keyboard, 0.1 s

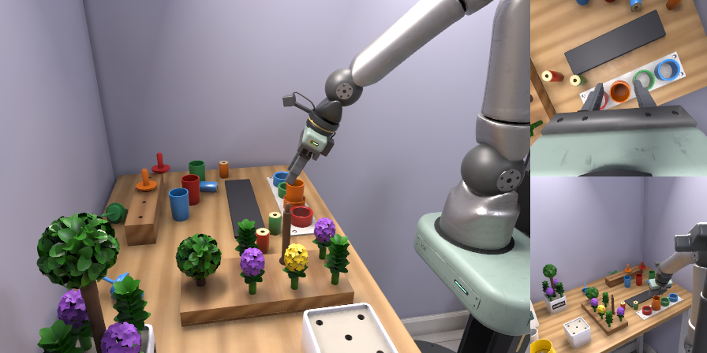R 68 364 788, -43 90 6, 15 0 99, 55. Base. Camera 462, 1 43 90, 100 -1 0

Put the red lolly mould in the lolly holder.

> a21 r3 w3 z7
